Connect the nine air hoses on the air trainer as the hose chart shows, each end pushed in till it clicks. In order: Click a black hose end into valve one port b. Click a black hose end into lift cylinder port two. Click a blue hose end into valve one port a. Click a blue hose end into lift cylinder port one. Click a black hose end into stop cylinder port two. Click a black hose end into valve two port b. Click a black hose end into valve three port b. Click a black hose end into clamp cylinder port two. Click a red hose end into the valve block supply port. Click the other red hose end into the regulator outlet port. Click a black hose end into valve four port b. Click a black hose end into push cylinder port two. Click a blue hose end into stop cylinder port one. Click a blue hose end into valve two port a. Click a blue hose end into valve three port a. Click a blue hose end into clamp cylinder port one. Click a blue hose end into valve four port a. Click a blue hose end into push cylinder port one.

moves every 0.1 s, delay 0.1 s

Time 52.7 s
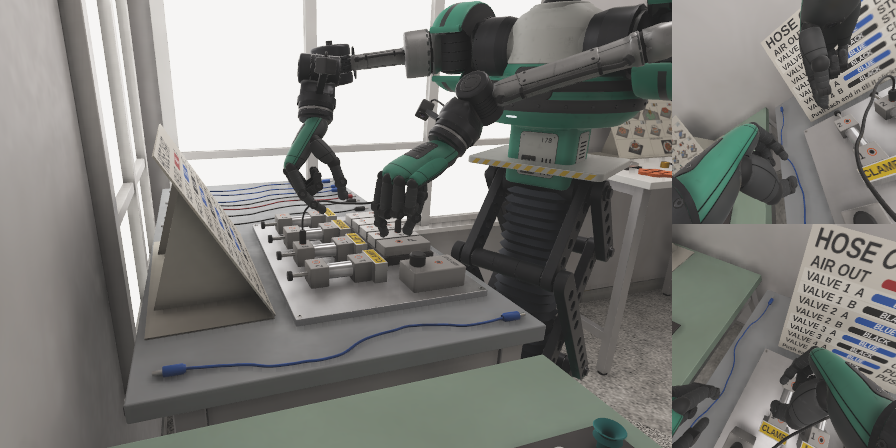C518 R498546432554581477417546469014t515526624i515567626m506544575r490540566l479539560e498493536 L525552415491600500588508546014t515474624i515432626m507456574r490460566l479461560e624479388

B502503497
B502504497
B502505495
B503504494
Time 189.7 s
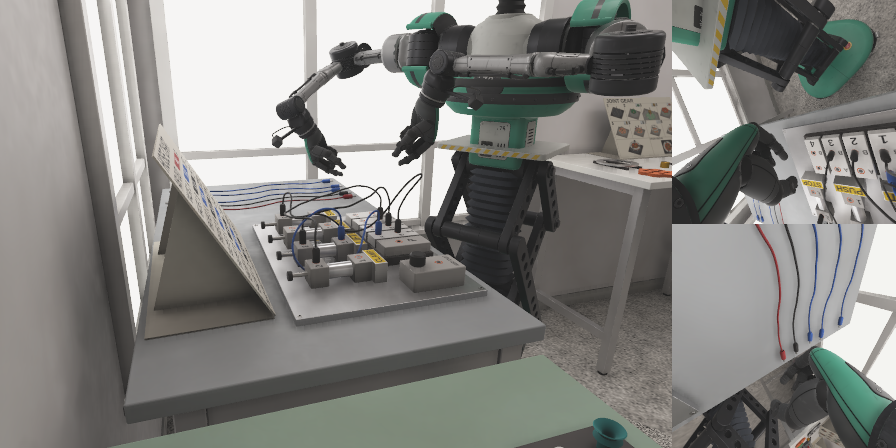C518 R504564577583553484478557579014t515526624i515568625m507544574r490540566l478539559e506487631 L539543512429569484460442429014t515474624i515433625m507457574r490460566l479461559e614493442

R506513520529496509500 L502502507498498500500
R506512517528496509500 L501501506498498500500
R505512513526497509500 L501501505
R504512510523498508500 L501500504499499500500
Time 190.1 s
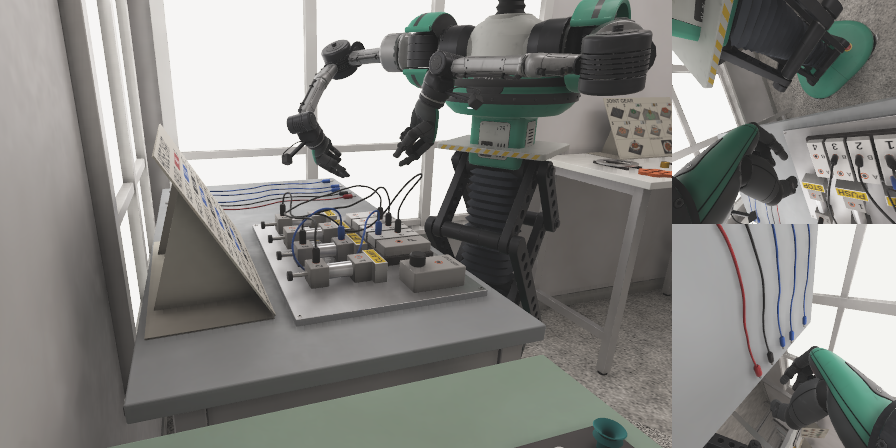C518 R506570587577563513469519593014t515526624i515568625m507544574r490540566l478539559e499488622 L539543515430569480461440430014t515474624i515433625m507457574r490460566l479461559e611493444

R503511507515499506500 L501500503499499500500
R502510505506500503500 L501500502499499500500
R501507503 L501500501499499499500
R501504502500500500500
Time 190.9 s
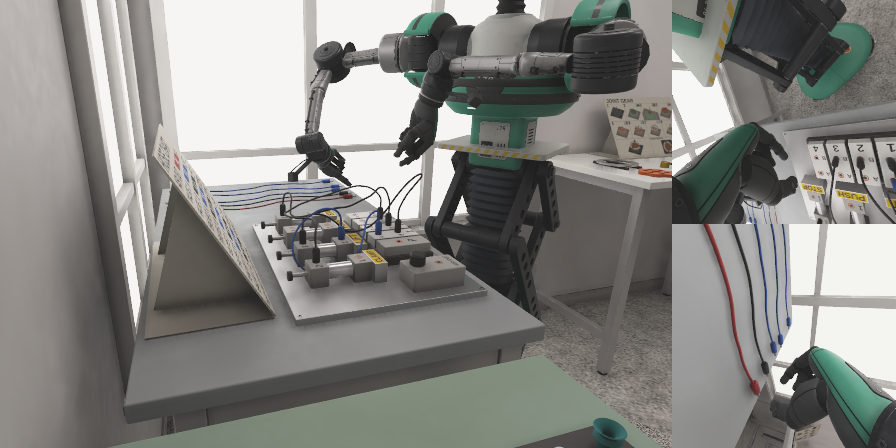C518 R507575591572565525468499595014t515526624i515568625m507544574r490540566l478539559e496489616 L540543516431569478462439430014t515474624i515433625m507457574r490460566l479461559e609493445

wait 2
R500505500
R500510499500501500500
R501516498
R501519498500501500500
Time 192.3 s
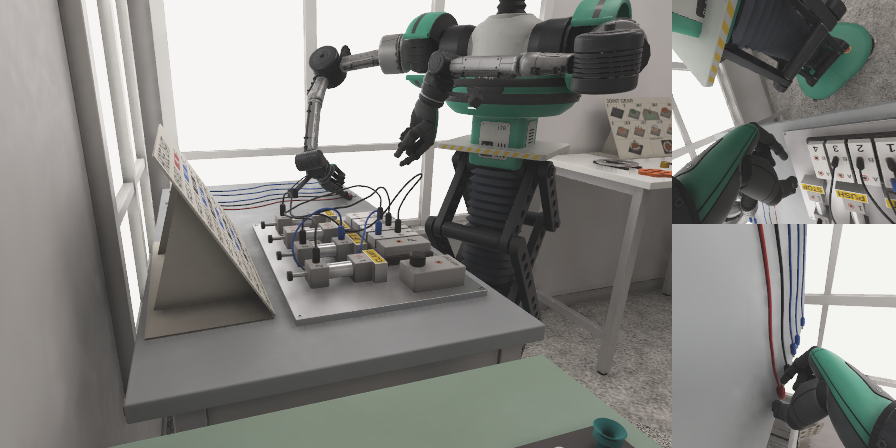C518 R507587590573564524469499595014t513527624i515568625m507544574r490540566l478539559e493493608 L540544516431569478462439430014t515474624i515433625m507457574r490460566l479461559e609493445

R501505501t502503500i501495500
R501506501
hold
R501506501t502504501i501494500
hold
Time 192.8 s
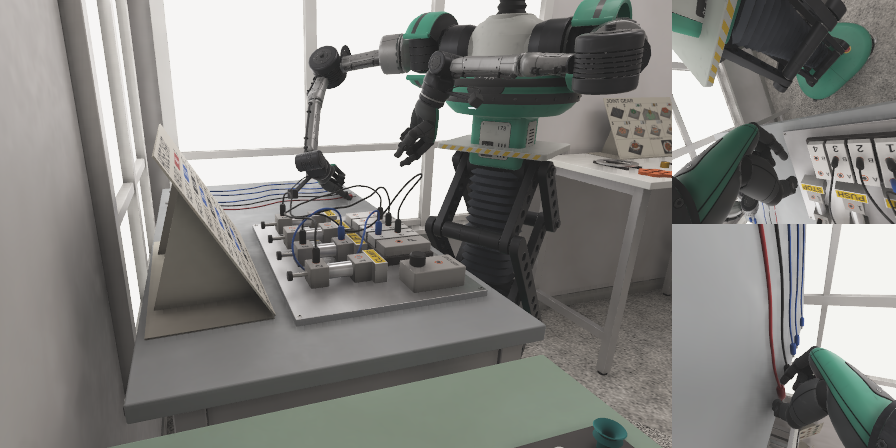C518 R507587590572564525469498595012t513529624i514568626m507544574r490540566l478539559e493493608 L540544516431569478462439430014t515474624i515433625m507457574r490460566l479461559e609493445

Rt502504500i501493499
Rt502507499i501491499
hold
Rt502505500
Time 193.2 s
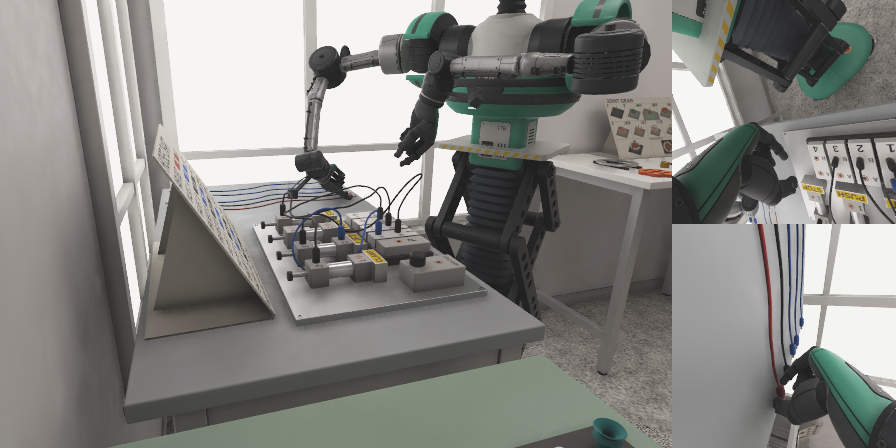C518 R507586590572564526469497595005t513534624i515566626m507544574r490540566l478539559e493493608 L540544516431569478462439430014t515474624i515433625m507457574r490460566l479461559e609493445

Rt502504500i502490499
hold
Rt502505500i502489499
Ri502488498
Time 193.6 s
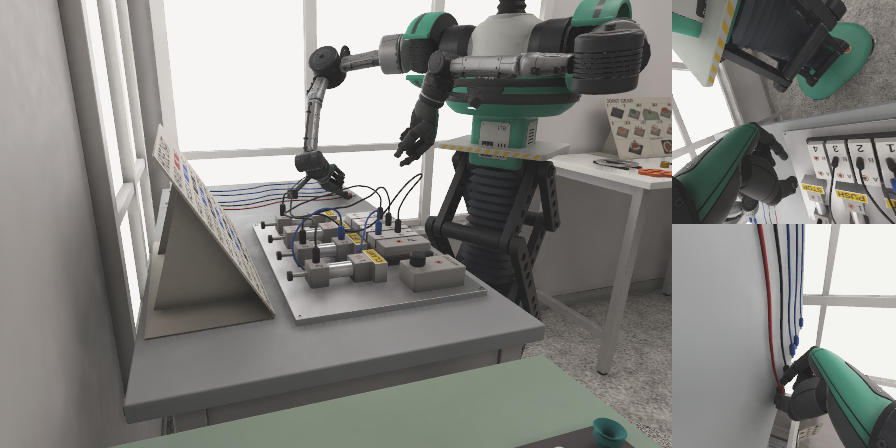C518 R507586590572564526469497595002t514537624i515565627m507544574r490540566l478539559e493493608 L540544516431569478462439430014t515474624i515433625m507457574r490460566l479461559e609493445

Rt501504500i502487498
R502506500t502504499i502487497
R499500498t502509496i503481494m500500497r500500498l501500498
R495492496497500500500t503515494i504475491r500500497
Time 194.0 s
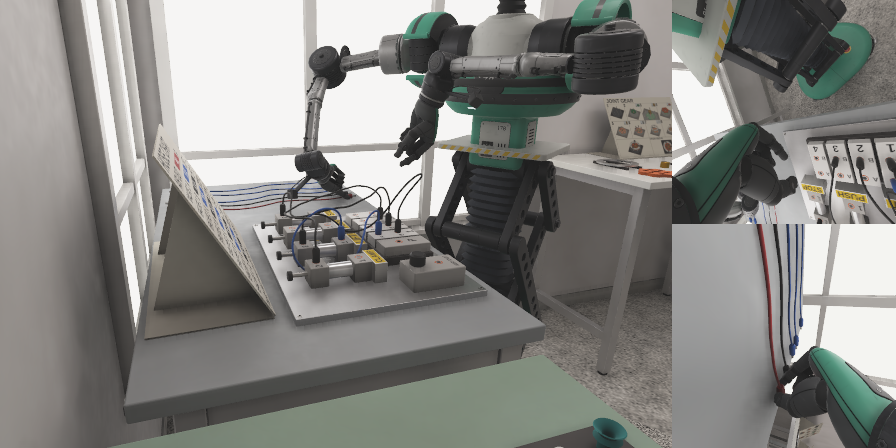C518 R507586590572564525469498595000t514538625i515562627m507544574r490540566l479539559e493493608 L540544516431569478462439430014t515474624i515433625m507457574r490460566l479461559e609493445

R489479489494498500500t502518493m500500497l501501497
R485469482490494500500t502515494i503485495m500500497r500500497
R482463474484490500500t502512496i502487496m500500497r500500497l501500498
R481462469479487499500t502513495i503485495m500500497r500500497l500500498
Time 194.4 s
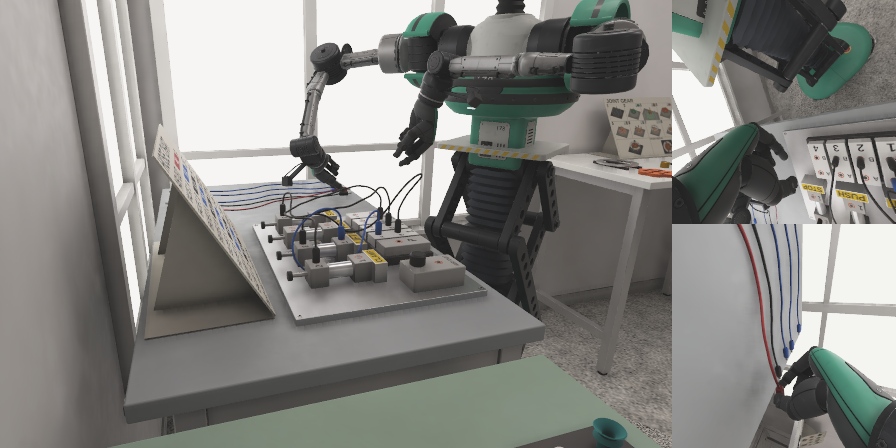C518 R501575582571567522461511592000t514536624i516560627m507544570r490540562l479540556e495489614 L540543516431569478462439430014t515474624i515433625m507457574r490460566l479461559e609493445

R481463465477485498500t502517494i502484494m500500497r500500497l500500498
R483466462477484496500t502519493i503482493m500500497r500500497l500500498
R484468459477484495500t502517494i502484494m500500497l500501498
R486469457478484493500t502514495i502486495m500500497r500501498l500501498
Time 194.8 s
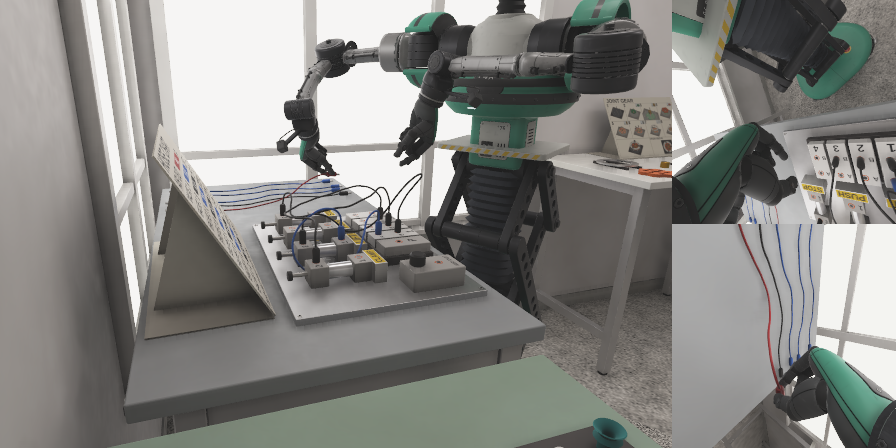C518 R493561566570570514444541572000t514537624i515560626m507544566r491540559l479540553e497486617 L540544516431569478462439430014t515474624i515433625m507457574r490460566l479461559e609493445

R489470455479484492500t502512496i502487496m500500497
R491472453480484491500i502489497r499501498l500501499e490490482
R493474452482484489500t502510497m500501498r499501499l500501499
R494475451484483488500t502512496i502487496
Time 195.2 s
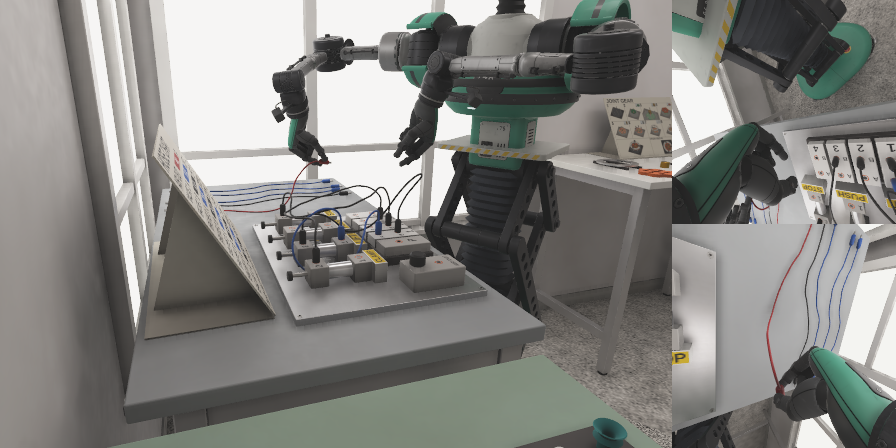C518 R489549547576564512438566542001t515537624i516561627m507544563r490541557l478541551e493482610 L540544516431569478462439430014t515474624i515433625m507457574r490460566l479461559e609493445

R497477450486482488500t502514496i502485496r500502499
R500478449487482489500t502516495i503484495
R504479448489481490500t502517494i503482494
R506480447491480490500t502518493i503480492
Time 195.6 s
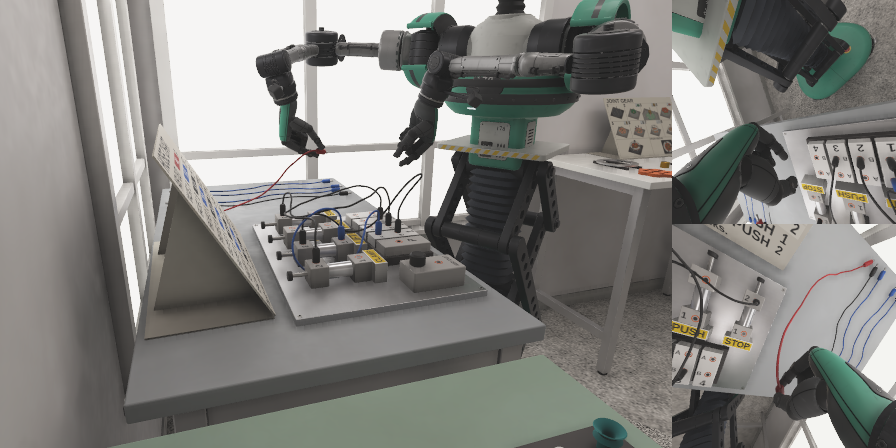C518 R489539526581554522442581512000t515538624i516561627m507545562r490543556l478542551e488480593 L540544516431569478462439430014t515474624i515433625m507457574r490460566l479461559e609493445

R509482446492479492500t502519493i503479492e497493447
R512484446492478494500t502518493
R516486447491477497500
R520489448490475498500
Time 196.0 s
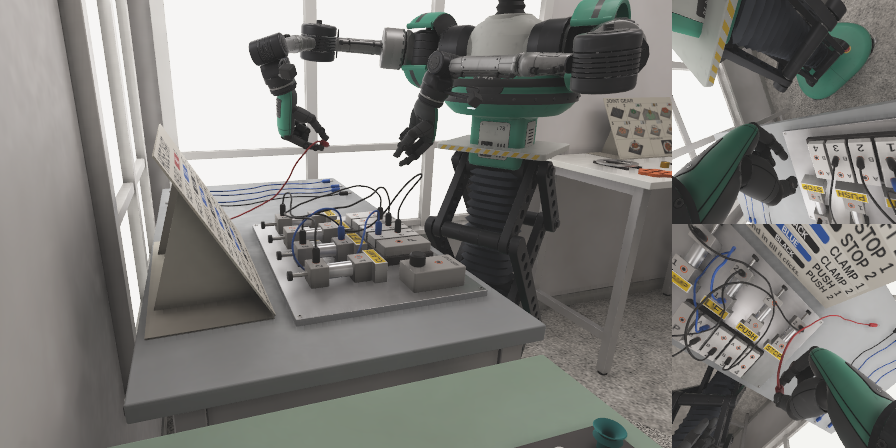C518 R493532504575551542451586485000t514538624i518560627m507545562r490543556l478542551e489478570 L540544516431569478462439430014t515474624i515433625m507457574r490460566l479461559e609493445

R522491452487475500500
R523494456485475501500e510496469
R523497462483475500500
R522499467481476499500
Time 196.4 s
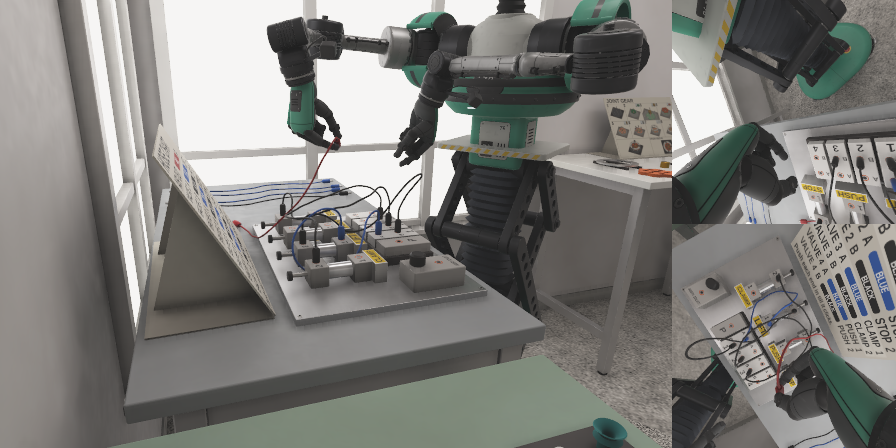C518 R502529486557560555463579451000t514538624i518560627m507545562r490543556l478542551e493477555 L540543516431569478462439430014t515474624i515433625m507457574r490460566l479461559e609492445

R522503472480478497500t505517493
R521504476480478496500
R520506479480479494500
R520508482480479492500
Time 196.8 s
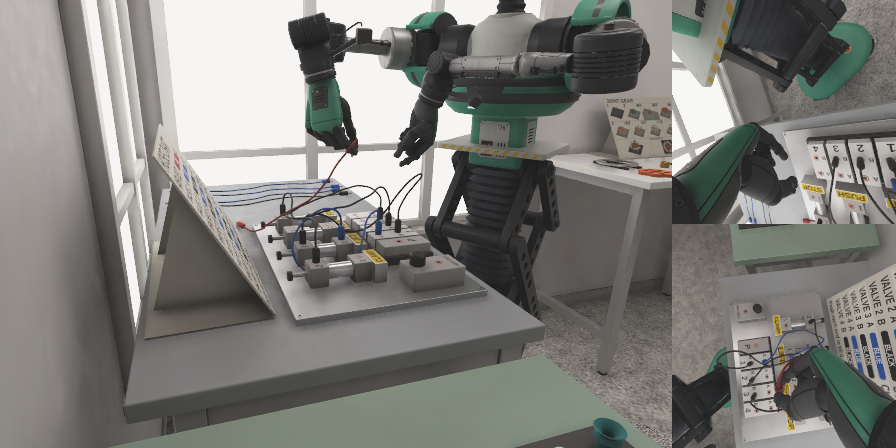C518 R511531475543573553488563423000t515538624i518560627m507545562r490543556l478542551e494481552 L540544516431569478462439430014t515474624i515433625m507457574r490460566l479461559e609493445

R519510484480480490500t502517494i501477491e499516501
R518512486481480488500e500518501
R517514488482480486500e502522498
R517516489483480485500
